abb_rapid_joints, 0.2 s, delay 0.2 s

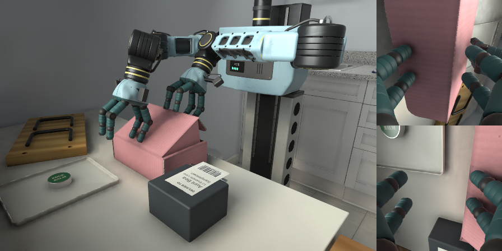R joints 91 7 -87 60 -108 80 54, 632 -17 116, 36 0 -93, -93 1 -36, 69, tips 19 -43 131, 19 42 131, -19 42 131, -19 -43 131. L joints 95 22 -92 119 -124 94 99, 461 8 142, 62 1 -79, 79 2 62, 59, tips 19 37 131, 19 -39 131, -19 -39 131, -19 37 131. Torso joints 596. Base. Camera 936 524 348, -66 -67 -33, -71 70 0
T_ROB_R: MoveAbsJ [90.5,7.0,-87.1,60.0,-108.1,80.3,54.3], vmax, fine, tool0;
T_ROB_R: g_MoveTo 69.0;
T_ROB_R: Set_thumb [18.6,-43.1,131.0];
T_ROB_R: Set_index [18.6,42.1,130.7];
T_ROB_R: Set_middle [-18.6,42.4,130.7];
T_ROB_R: Set_ring [-18.6,-43.0,131.2];
T_ROB_L: MoveAbsJ [94.5,21.6,-91.6,119.5,-124.2,93.6,98.7], vmax, fine, tool0;
T_ROB_L: g_MoveTo 59.4;
T_ROB_L: Set_thumb [18.8,36.5,130.7];
T_ROB_L: Set_index [18.6,-39.1,130.9];
T_ROB_L: Set_middle [-18.6,-39.1,130.8];
T_ROB_L: Set_ring [-18.6,36.9,130.9];
Set_torso [596.3];
Set_base [0.0,0.0,0.0];

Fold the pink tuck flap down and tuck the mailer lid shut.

T_ROB_R: MoveAbsJ [90.6,7.0,-87.1,59.8,-108.1,80.3,54.2], vmax, fine, tool0;
T_ROB_R: g_MoveTo 72.6;
T_ROB_R: Set_index [18.6,45.9,131.7];
T_ROB_R: Set_middle [-18.6,43.7,131.7];
T_ROB_R: Set_ring [-18.6,-42.8,131.0];
T_ROB_L: MoveAbsJ [94.4,21.9,-90.2,113.7,-121.3,91.1,93.1], vmax, fine, tool0;
T_ROB_L: g_MoveTo 56.8;
T_ROB_L: Set_thumb [18.8,36.7,130.7];
T_ROB_L: Set_index [18.6,-36.2,130.9];
T_ROB_L: Set_middle [-18.6,-36.0,130.8];
T_ROB_L: Set_ring [-18.6,37.3,130.9];
Set_base [0.1,0.1,0.0];
